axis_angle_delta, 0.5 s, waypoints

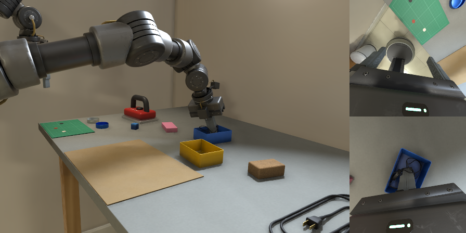R 673 -624 885, 37 -22 -90, -9 -98 20, 0. L 455 -41 1033, 0 0 -100, 0 -100 0, 110. Camera -254 -838 1153, 91 35 -23, 37 -93 3

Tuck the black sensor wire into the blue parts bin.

right position: 0.0 0.0 -0.1; rotation: 0.37 -0.22 -0.90 59.2; gripper: 0.0
left position: 0.0 0.0 0.0
